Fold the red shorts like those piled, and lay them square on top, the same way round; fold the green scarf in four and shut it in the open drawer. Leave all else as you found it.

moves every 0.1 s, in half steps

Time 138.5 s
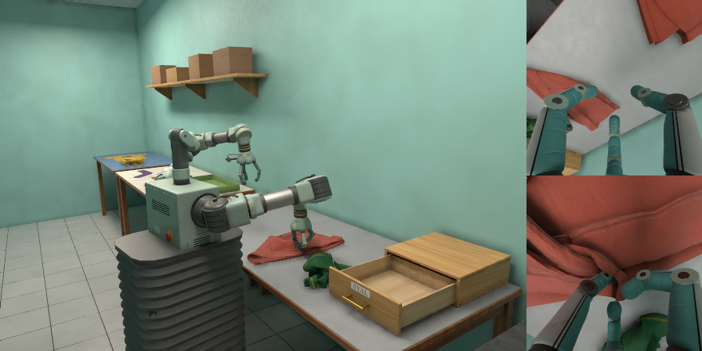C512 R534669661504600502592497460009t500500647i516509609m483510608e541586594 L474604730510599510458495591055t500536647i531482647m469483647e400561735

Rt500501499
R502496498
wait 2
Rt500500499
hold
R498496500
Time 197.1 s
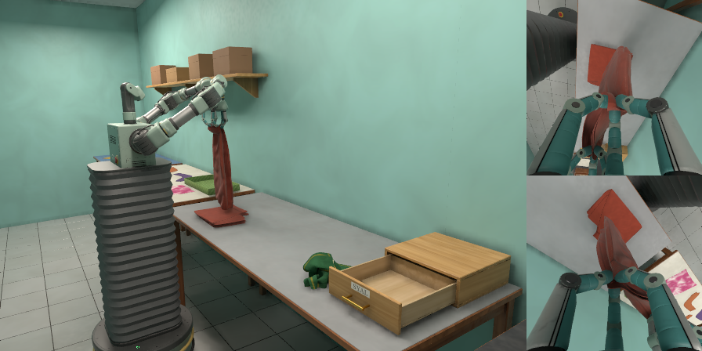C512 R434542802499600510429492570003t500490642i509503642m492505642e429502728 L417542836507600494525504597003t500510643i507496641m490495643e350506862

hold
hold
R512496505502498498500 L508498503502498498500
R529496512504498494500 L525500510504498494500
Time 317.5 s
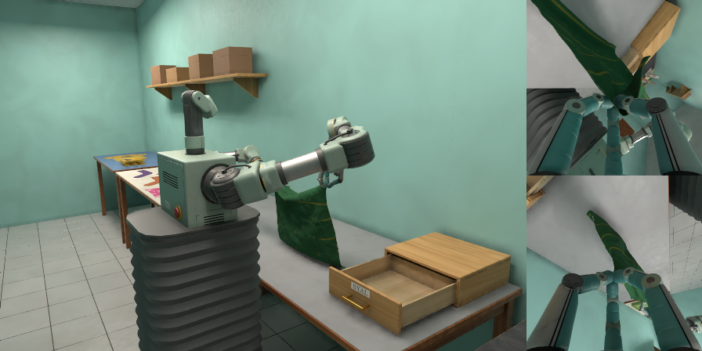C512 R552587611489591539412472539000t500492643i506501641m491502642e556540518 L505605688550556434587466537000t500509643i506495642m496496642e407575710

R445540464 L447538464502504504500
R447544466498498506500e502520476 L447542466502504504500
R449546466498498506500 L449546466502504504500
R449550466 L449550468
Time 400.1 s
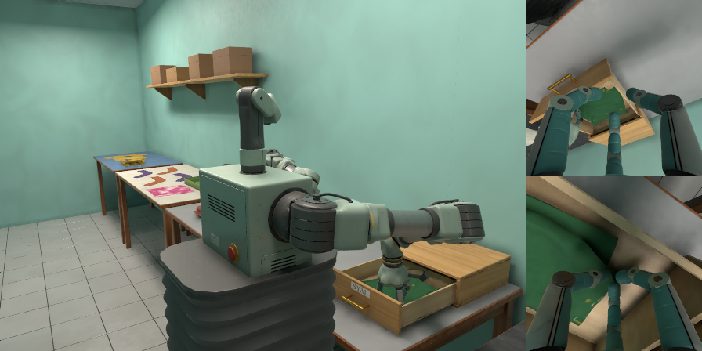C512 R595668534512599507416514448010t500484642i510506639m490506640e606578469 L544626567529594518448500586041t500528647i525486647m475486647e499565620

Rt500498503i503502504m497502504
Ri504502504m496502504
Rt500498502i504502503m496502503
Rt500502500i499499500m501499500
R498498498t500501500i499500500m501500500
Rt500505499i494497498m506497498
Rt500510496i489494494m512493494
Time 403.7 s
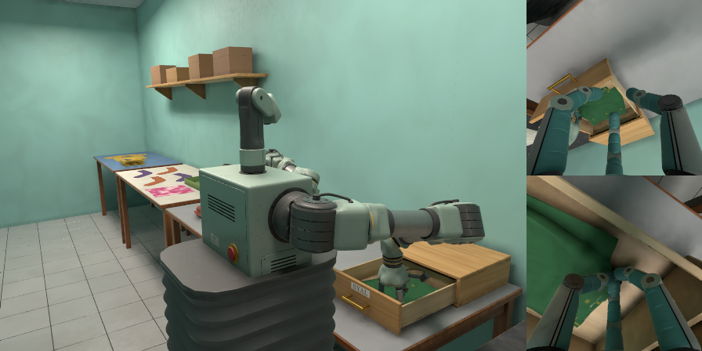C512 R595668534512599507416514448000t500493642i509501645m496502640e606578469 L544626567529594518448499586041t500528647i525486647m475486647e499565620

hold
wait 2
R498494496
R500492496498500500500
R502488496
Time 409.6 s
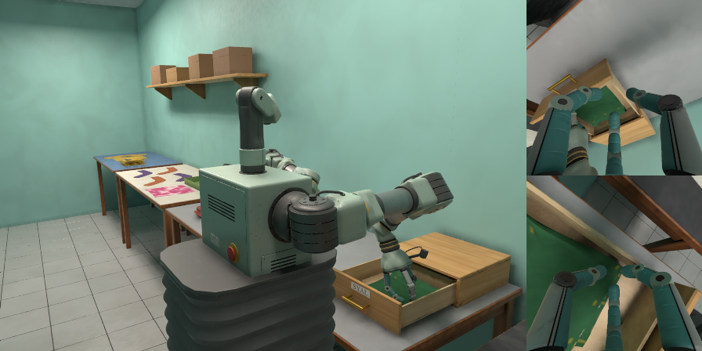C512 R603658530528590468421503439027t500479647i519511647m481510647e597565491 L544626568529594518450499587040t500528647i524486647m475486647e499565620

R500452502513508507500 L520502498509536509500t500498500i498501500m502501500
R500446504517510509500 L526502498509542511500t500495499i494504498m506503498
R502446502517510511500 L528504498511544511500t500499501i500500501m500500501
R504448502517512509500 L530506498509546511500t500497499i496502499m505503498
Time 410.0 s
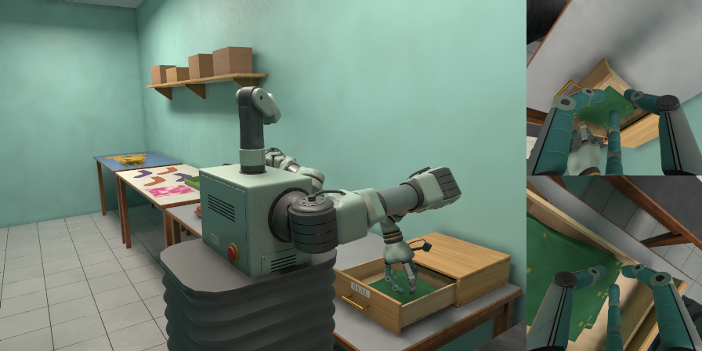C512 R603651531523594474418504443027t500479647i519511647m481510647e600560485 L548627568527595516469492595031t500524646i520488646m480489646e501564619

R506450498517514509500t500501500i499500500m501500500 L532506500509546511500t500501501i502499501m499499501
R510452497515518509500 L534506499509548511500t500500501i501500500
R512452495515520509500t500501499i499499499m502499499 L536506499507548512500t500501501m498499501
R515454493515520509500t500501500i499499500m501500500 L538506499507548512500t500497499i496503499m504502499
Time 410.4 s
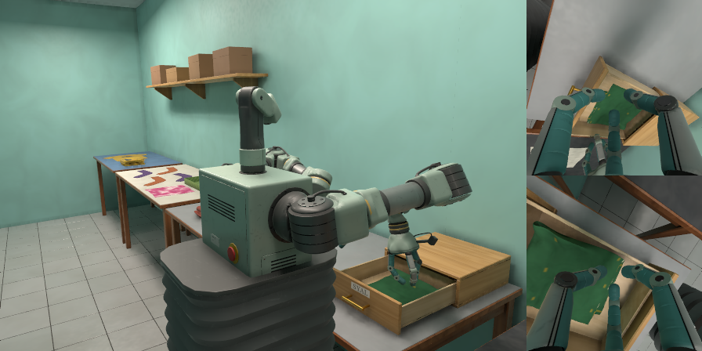C512 R604644531518596479414505449025t500479647i518511647m482510647e602557479 L552628568525596515491487599032t500525647i521488646m480488646e503562618

R515456491517520509500m502499499 L540508499507546513500t500499499i501499500m500501500
R519458488517520509500m501500500 L542508499507546513500t500495498i497502499m504502498
R519460488517520509500m501499500 L542508497507546512500t500499501i500500501m499500501
R519464488515520507500 L540510497507546512500t500497499i495503498m505503498
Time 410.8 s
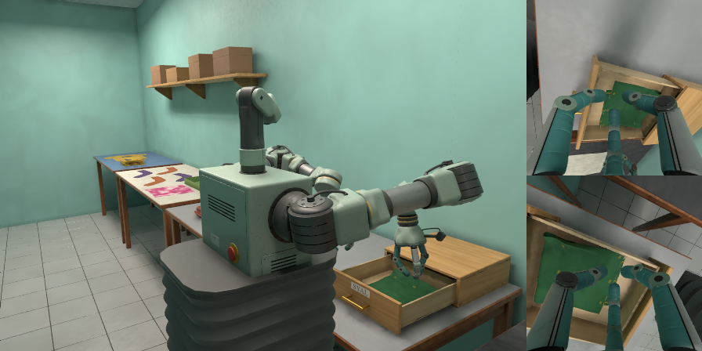C512 R607638530511598486409504459023t500480647i517510647m483510646e605555471 L559630568522597512517484597027t500522646i519489646m482490646e506561616

R519468487515520507500t500501500i499499500 L540510495507548512500t500500501i499500501m500500501
R517472487513522507500 L538512495509548511500t500497499i497502499m504502499
R517474487513522507500m501500500 L536514493509548509500t500493498i493504497m507504497
R517478485510522505500t500501500 L536518493507548510500t500499500i499501500m501501500e532492477
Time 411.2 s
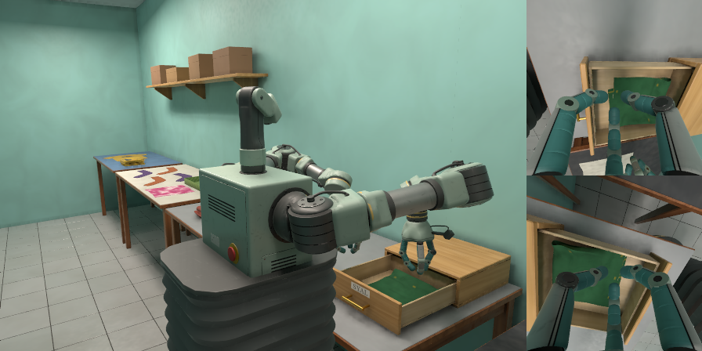C512 R610633529506600493404503471021t500481647i516509647m484509647e607554465 L566632567518598511544482588019t500518645i516491645m486492645e511560613

R519480485508524505500i499500500 L535522491507548508500t500496498i494503497m506503497
R517482483506524504500t500501500 L535526489507548508500t500502501i502498502m498499502
R519482483506524504500m501499500 L535528487507548508500t500496499i496502499m504502499
R519484481504524504500t500501500 L533530487507546508500t500502501i502499501m498499501
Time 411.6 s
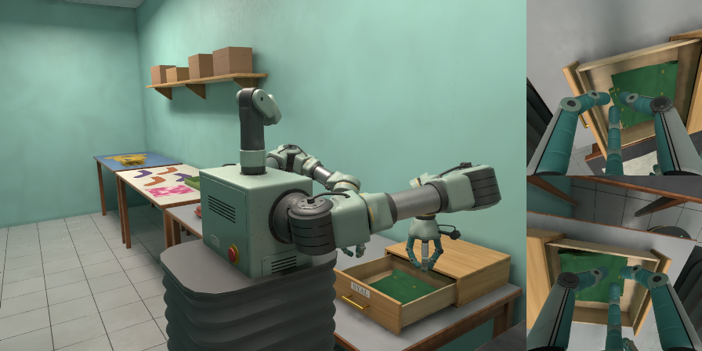C512 R613631526502600497401502483020t500482647i516509647m485509647e608554459 L571636566516598510566482573014t500516645i513492645m488493645e516559610

R519486481504524504500 L533532487506546506500t500495498i493504497m507504497
R517490483504522504500 L527530488504540506500t500502501i502499501m499499501
R511492485504516502500 L521524488504532504500t500496499i495503498m505503498
R505496490502510502500 L513514493502520502500t500503502i505498503m494497503
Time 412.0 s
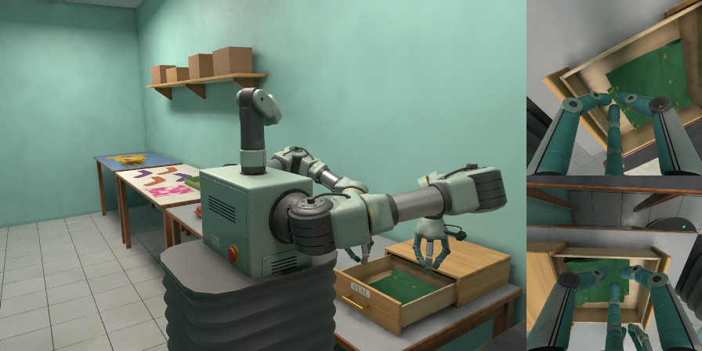C512 R616629524500600499400500495019t500483647i515509647m485508647e608555456 L576641564515598509581483556010t500515645i511494644m491494644e521561607

R502496494 L506506496t500499500i498501500m502501500
Lt500503502i504497503m494497503
L498498500500502500500i503498502
L498498500
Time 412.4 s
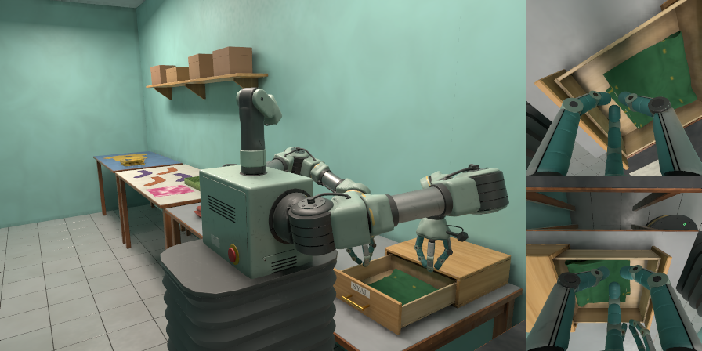C512 R617629523500600500400500497019t500483647i515509647m485508647e608555455 L577643564515598509584483552014t500516646i513492646m487493646e521562606

hold
hold
hold
hold
R496498500
L496498500
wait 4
R491506509 L502500496498500498500t500501500i501500500m499499500
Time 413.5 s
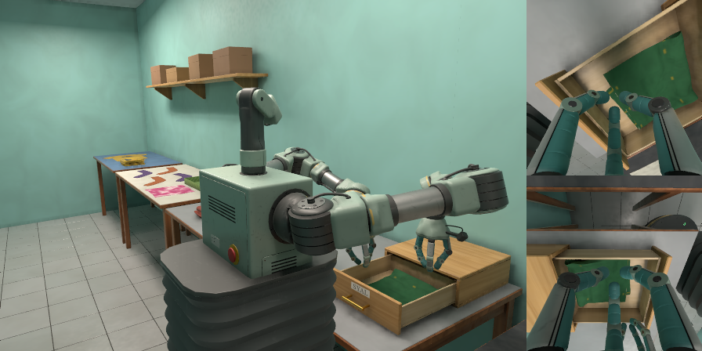C512 R616629523500600500400500497019t500483647i515509647m485508647e608555455 L577643564515598509584483552017t500517647i514491647m485492647e521562606

R483516517 L505504490494500498500t500503500i503499500m497498500
R472530532 L513512481490502497500
R465540543 L516518477486502495500t500504500i503498500m497498500
R461548547502502500500 L518522473483502493500i503498500m497498500
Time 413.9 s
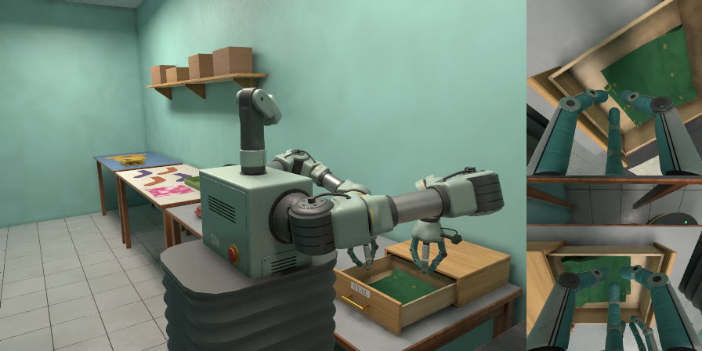C512 R614633527500600499400500497019t500483647i515509647m485508647e608558459 L579644562516599505584484552023t500520647i517491647m483490647e522564606

R463552547 L518524473481502491500t500504500i503498500m497498500
R467554543 L514528475481502491500i503498500m497498500
R471554536 L512528479481502491500t500504500i503498500m497498500
R476554530 L511530481483502493500i503498500
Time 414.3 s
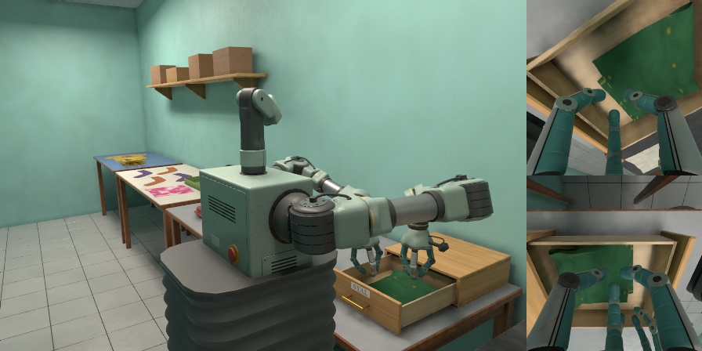C512 R609641534500600500400500498019t500483647i515509647m485508647e607563466 L582649557520598495584485552031t500524647i520488647m479488647e521571607

R482556521 L509532485486502495500
R485560515 L507536485490500495500
R489564511 L505540488494500496500
R491564509 L503542488
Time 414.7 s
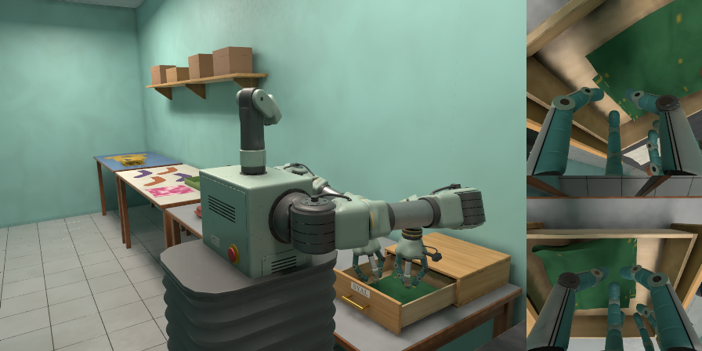C512 R606651538500600500400500498019t500483647i515509647m485508647e606570470 L583654555523597488584487553035t500526647i522487647m478487647e520577607

R494564506 L503544490
R494558504 L501542492
R496552502 L502538494
R496542502 L500530496
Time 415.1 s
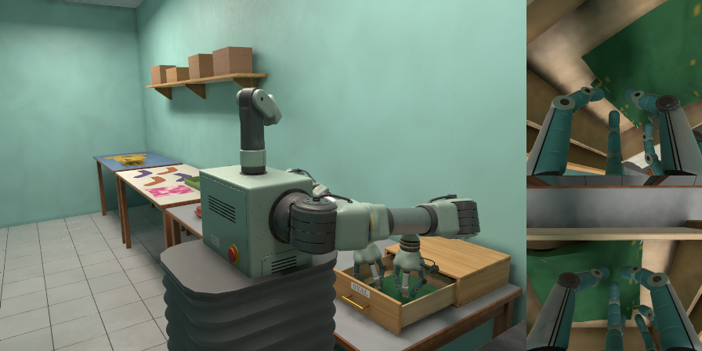C512 R606660539500600500400500498019t500483647i515509647m485508647e605577472 L584661554523597488584487553035t500526647i522487647m478487647e520582606

R496532500 L498524498
R498524498 L498518500
R498518498 L498516498
R498512498 L498510498
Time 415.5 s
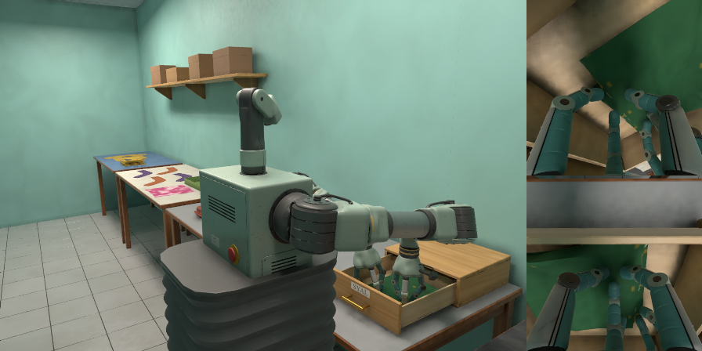C512 R606665539500600500400500498019t500483647i515509647m485508647e605580473 L584665554523597488584487553035t500526647i522487647m478487647e521585605

L498506498
hold
hold
R498498498
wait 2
L500500498
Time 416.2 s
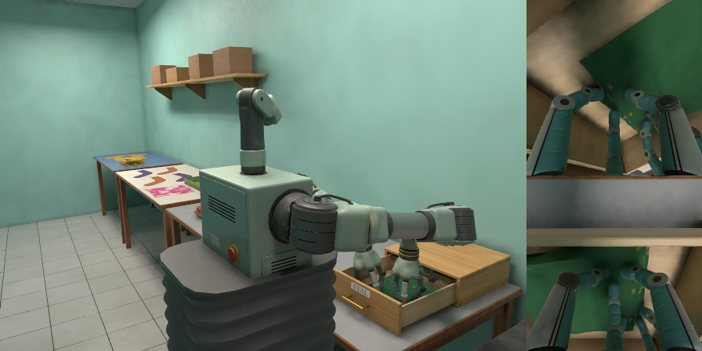C512 R606666539500600500400500498019t500483647i515509647m485508647e605581473 L584666554523597488584487553035t500526647i522487646m478487647e521586605

R498498498 L500502498
hold
L498502498
L498502500
L496502500
L496502504
L494502506i502499501
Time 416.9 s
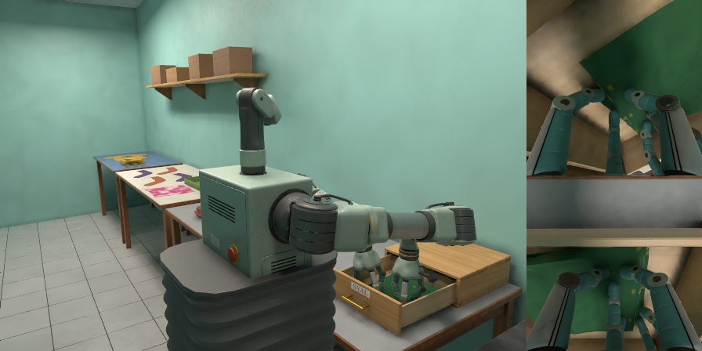C512 R605667539500600500400500498019t500483647i515509647m485508647e605581473 L584666554523597488584487553034t500526647i520488646m478487647e521586605

L493500509
L491500511i504499502
L491500513i505499502
L491500513
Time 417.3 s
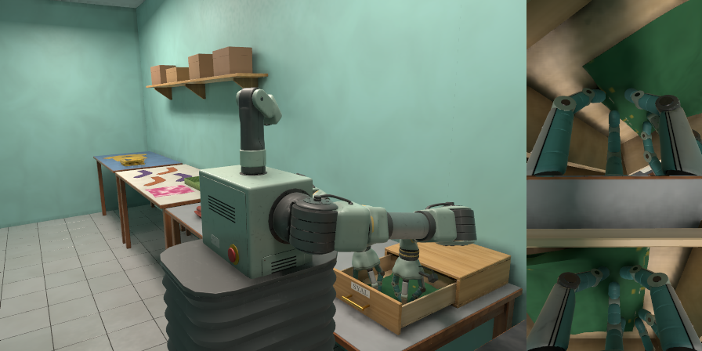C512 R605667539500600500400500498019t500483647i515509647m485508647e605581473 L583666556523597488584487553033t500526647i520488646m478487647e519586606

Li506498502
hold
L494500502i507498503
hold
Li508497503
Ri500499500
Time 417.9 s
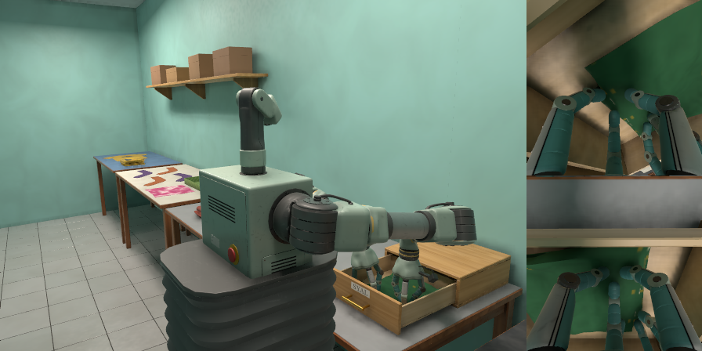C512 R605667539500600500400500498018t500483647i515509647m485508647e605581473 L583666557523597488584487553034t500526647i521488646m478487647e518586607

hold
L494502504i508496503
L492502507
L491502509i509496503
L491502511i509495502
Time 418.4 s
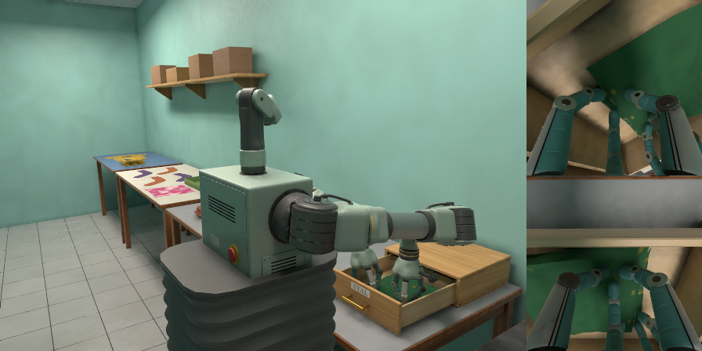C512 R605667539500600500400500498018t500483647i515509646m485508647e605581473 L582666558523597488584487553034t500526647i521488646m478487647e518586607

L491502511
L491502511i510495502
L489502511
L489502511i509496503
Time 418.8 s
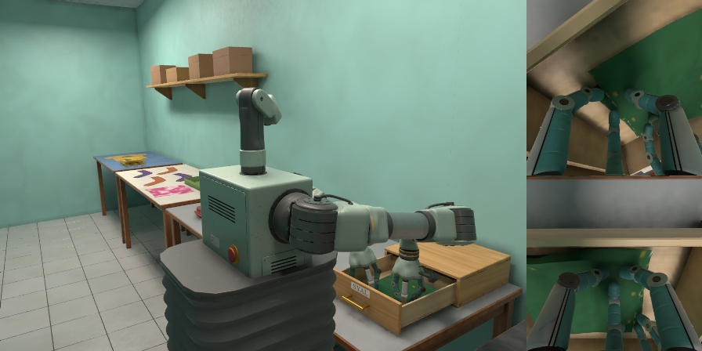C512 R605667539500600500400500498018t500483647i515509646m485508647e605581473 L581666559523597488584487553035t500526647i522487646m478487647e517586608

L489502511
L491502511
L491504511
L489504511
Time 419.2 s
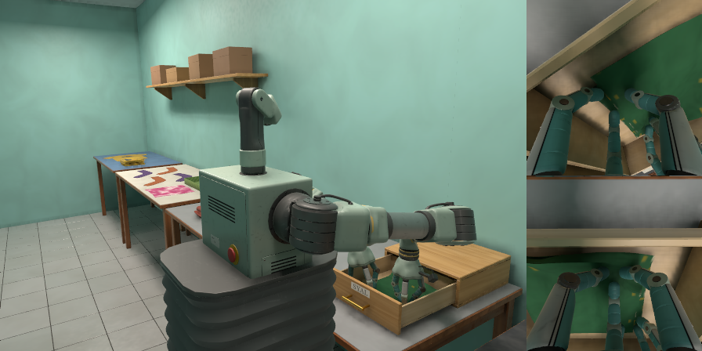C512 R605667539500600500400500498018t500483647i515508646m485508647e605581473 L580666561523597488584487553035t500526647i522487646m478487647e515585609

L489504511
L489504509
L490504507
hold
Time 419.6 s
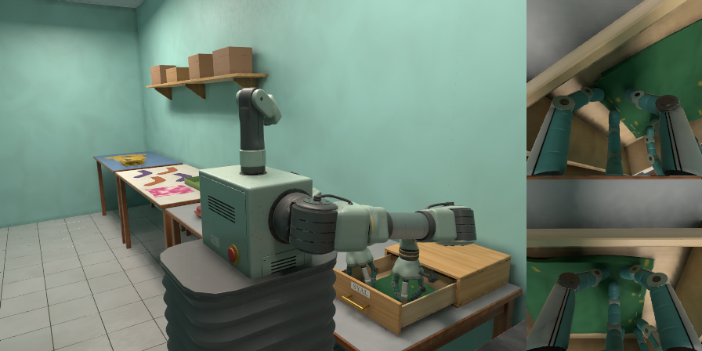C512 R605667539500600500400500498018t500483647i515508646m485508647e605581473 L580666562523597488584487553035t500526647i522487646m478487647e514585610

Li509496503
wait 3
R498494500 L496498500
R498490500 L496492500
R498480498 L496482500e504484500
R498470498 L498474498
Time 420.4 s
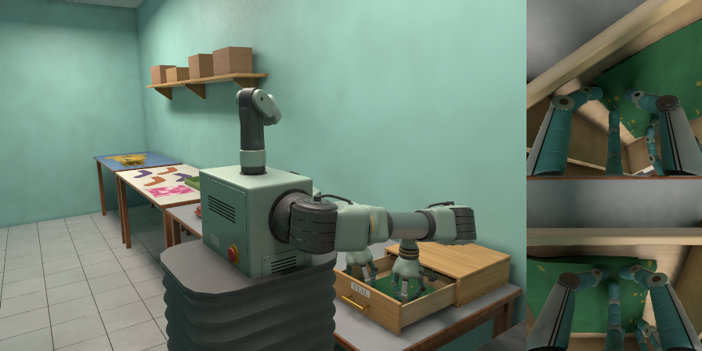C512 R605666539500600500400500498018t500483647i515508646m485508647e605580473 L579665562523597488584487553038t500526647i526486648m478487647e514584610

R500456496 L498462498502494502500i504498502
R498448494t500499500i501501500m499501500 L498452494504490502500t500499500i496502499m501501500
R499436490 L495442490508484503500t500496499i488506496m505503498
R501426486t500498500m498501500 L491436485510480503500t500499500i492503497m501500500
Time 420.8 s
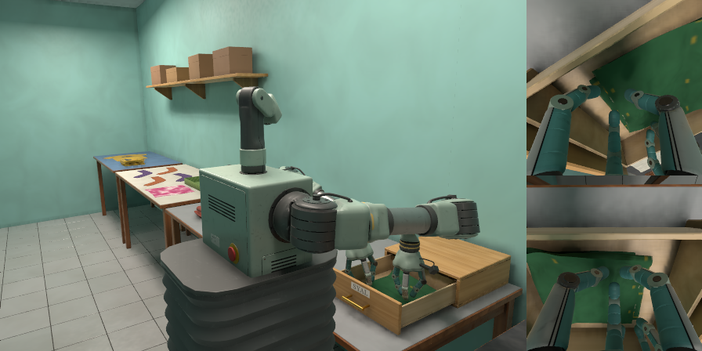C512 R606659539500600500400500498020t500482647i516509646m485509647e606575472 L579659562522597490582487556036t500525646i526486648m479488646e515579611

R502422480t500499500 L489434483512478503500i495502498
R504420476t500498500i502501500m498501500 L484436479510476503500t500500501m499499501
R504428470 L484442479510474501500t500496499i495503499m504503499
R503434466t500497500i503502500m497502500 L482450479508472497500t500498500i499501500m501501500
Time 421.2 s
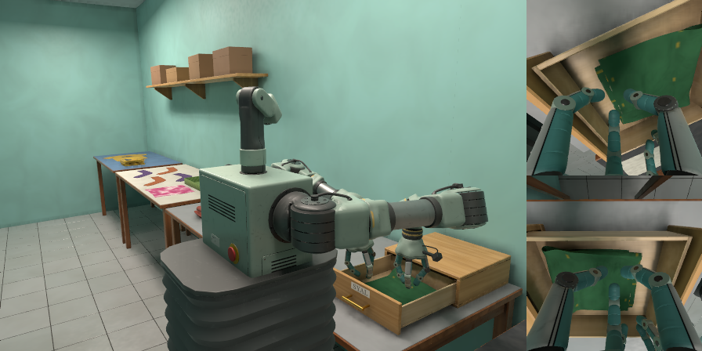C512 R606647536500600501400500498023t500480647i517510646m483510647e607567467 L577650560522598499574484565031t500523647i521488646m480488646e518572609

R507442459e507458463 L480456479505470492500t500496499i496503499m504503499
R510446451t500496500i503502500m497502500e507456457 L480460477505470490500t500501500i501500500m499500500
R512448441e508462445 L478462478505470488500t500500501i500500501m499499501
R513450431t500496500i503502500m497502500e507466437 L478464476505470488500t500501500m499499500
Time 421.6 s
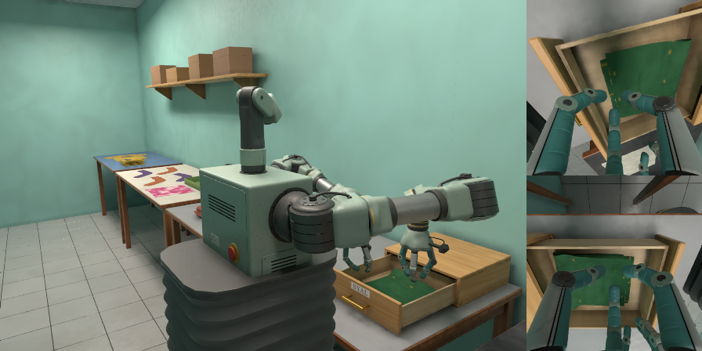C512 R608639529500600501400500498031t500476647i520512647m480512647e608561460 L575644557526597505562479575027t500522646i519489646m482490646e519569608

R516452421t500498500 L476466474503470486500t500496499i496502499m504502499
R517456412t500497500i503502500m497502500 L476468472503470486500t500499500i499501500m501501500
R521460404 L474472470503470488500t500497499i496502498m504502499
R520462398t500497500i503502500m497502500 L472476470505468488500t500500501i500500501m500500501
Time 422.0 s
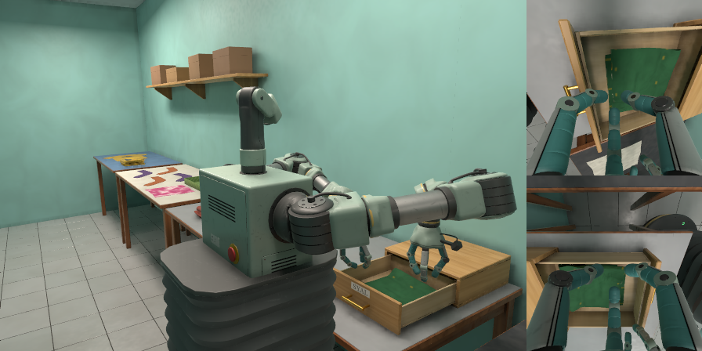C512 R611632516500600501400500498037t500473647i523513647m477513647e609556447 L571639553531594512548474584023t500520646i517490646m484491646e521567606

R524466390 L469480468505468488500t500497499i496502499m503502499
R523470386t500497500i503501500m497501500 L467482468505470488500t500500501i500500501m499500501
R520478396i502501500 L472486472503474488500
R515482415 L476490478501480490500
